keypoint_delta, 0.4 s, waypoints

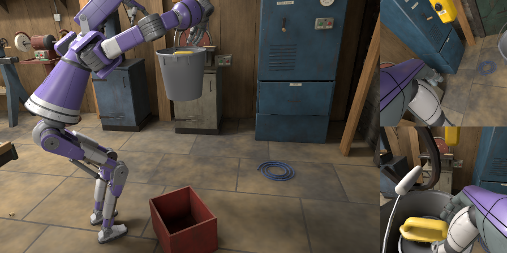R -8 174 1495, -50 84 19, 35 0 94, 46, tips 15 17 124, 21 77 125, 4 78 125, -12 78 122. L -309 86 1799, 0 100 0, -85 0 -53, 96, tips 15 12 123, 21 -106 124, 4 -106 125, -13 -107 122. Camera 1301, -2 41 91, 100 6 0

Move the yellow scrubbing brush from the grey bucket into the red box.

R489544557492493497476490493t500500500i500500500m500498500r500499500 L501501501500499499500499499
